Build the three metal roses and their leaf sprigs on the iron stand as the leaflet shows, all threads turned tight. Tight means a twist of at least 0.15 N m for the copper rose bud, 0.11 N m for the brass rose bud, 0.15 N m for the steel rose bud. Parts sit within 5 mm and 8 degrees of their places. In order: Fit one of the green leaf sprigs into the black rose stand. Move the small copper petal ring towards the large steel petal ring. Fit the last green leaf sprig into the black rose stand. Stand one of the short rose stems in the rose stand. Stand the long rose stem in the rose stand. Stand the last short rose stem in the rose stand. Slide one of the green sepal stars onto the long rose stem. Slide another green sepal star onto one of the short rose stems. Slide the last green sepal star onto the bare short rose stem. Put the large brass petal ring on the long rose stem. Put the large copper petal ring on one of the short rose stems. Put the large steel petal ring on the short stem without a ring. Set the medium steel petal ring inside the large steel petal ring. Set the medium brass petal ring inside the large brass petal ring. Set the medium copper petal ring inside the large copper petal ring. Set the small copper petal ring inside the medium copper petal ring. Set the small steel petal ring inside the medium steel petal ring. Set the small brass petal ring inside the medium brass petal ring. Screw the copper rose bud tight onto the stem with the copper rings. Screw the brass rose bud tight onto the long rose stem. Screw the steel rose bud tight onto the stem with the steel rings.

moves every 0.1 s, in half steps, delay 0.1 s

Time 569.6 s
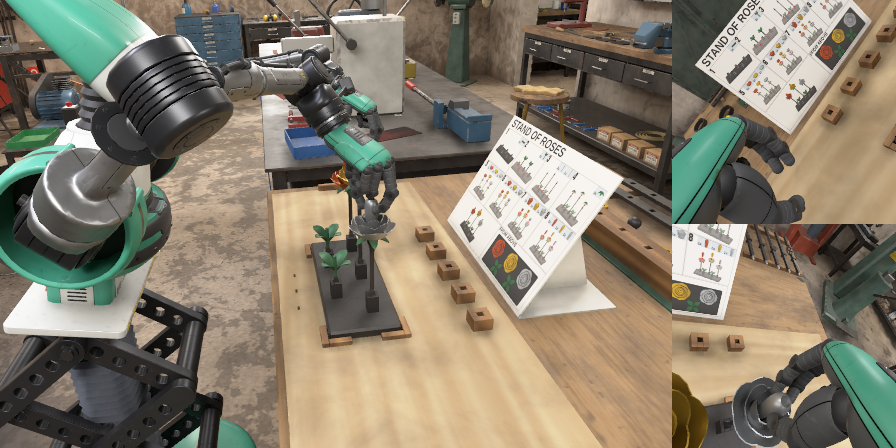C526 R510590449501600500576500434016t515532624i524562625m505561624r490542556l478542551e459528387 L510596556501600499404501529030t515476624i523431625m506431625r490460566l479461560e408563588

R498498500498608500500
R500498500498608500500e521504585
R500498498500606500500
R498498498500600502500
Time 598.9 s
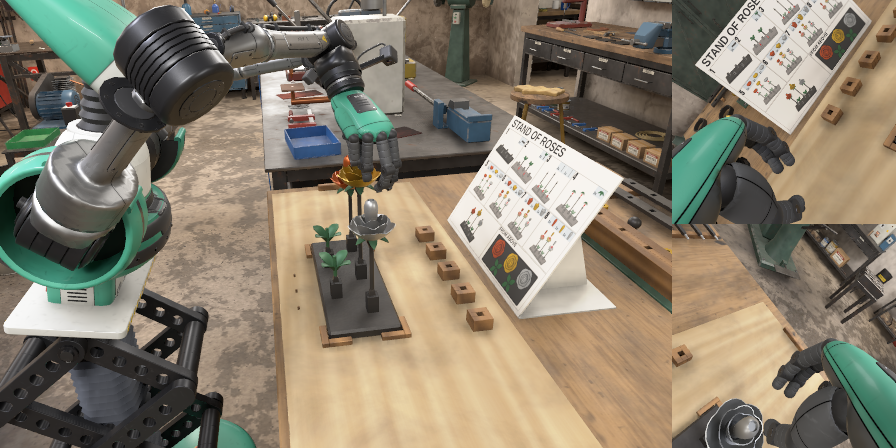C526 R513577443501600499555499417030t515524624i524569626m506569625r490540566l479539560e456523390 L510596556501600499404501529030t515476624i523431625m506431625r490460566l479461560e408563588

R516508462500460500500
R514510463500462498500
R514512463500462498500e493530437
R516512464500462500500e495540433
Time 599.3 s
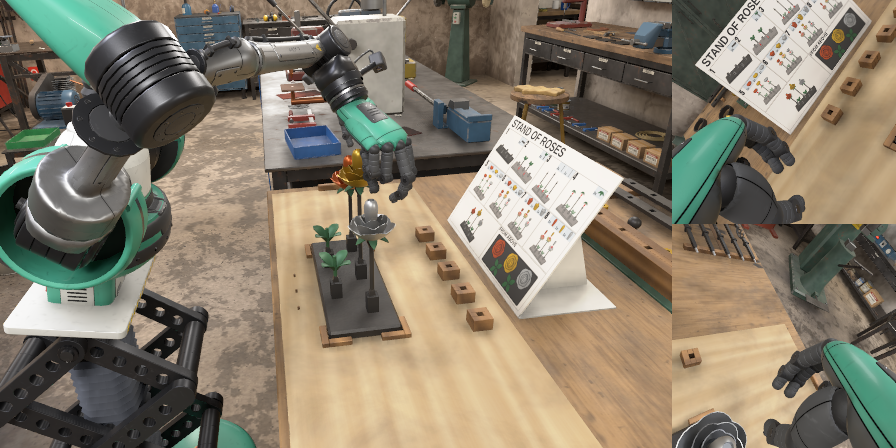C526 R516579435501600499576499435030t515524624i524569626m506569625r490540566l479539560e453527377 L510596556501600499404501529030t515476624i523431625m506431625r490460566l479461560e408563588

R516514464500462500500
R516516464500462500500
R514516465500462500500e486544442
R514518465500462500500e488552442
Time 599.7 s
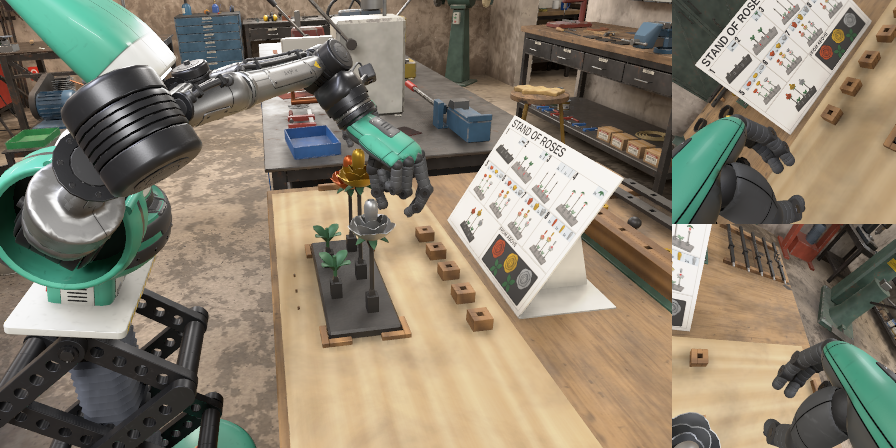C526 R520582428500600499591499459030t515524624i524569626m506569625r490540566l479539560e451535365 L510596556501600499404501529030t515476624i523431625m506431625r490460566l479461560e408563588

R514518463500462498500e484552446
R516516464500462498500e479544451
R514518465500462500500e477542455
R514518465500462500500e476536461
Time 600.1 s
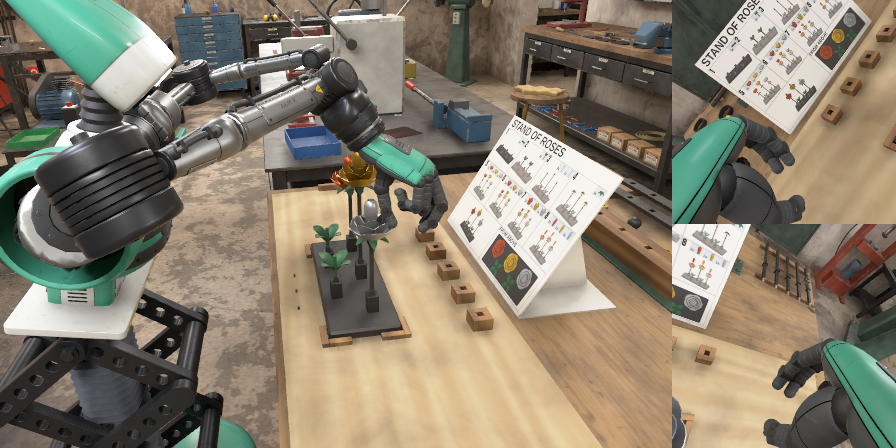C526 R523586421501600499599499485030t515524624i524569626m506569625r490540566l479539560e447545355 L510595556501600499404501529030t515476624i523431625m506431625r490460566l479461560e408563588

R514520465500460500500
R516518466500460500500
R516520466500462500500
R514520467500462500500
